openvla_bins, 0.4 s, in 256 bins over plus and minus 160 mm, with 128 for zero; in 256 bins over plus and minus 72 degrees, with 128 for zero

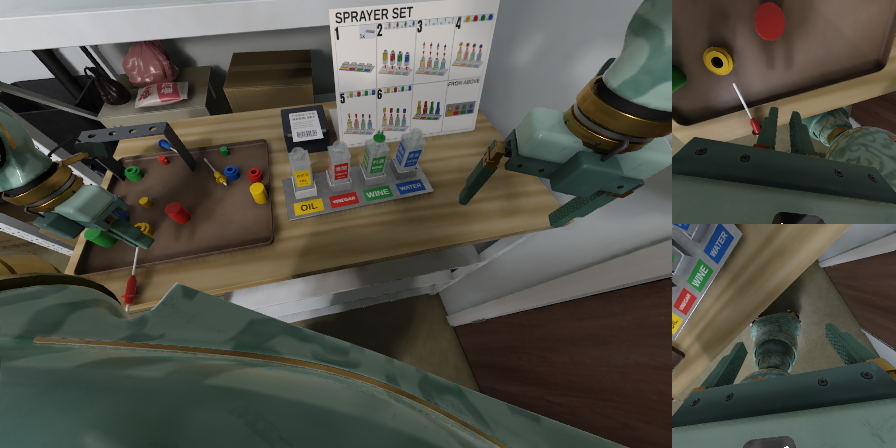R 243 -25 310, 0 51 86, 95 27 -16, 110. L -356 29 405, 20 58 79, 95 9 -31, 18. Base. Head 18 60. Camera 457, 0 -50 -87

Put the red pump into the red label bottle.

128 128 128 128 128 128 255 85 144 134 143 112 93 41 128 128 128 128 128
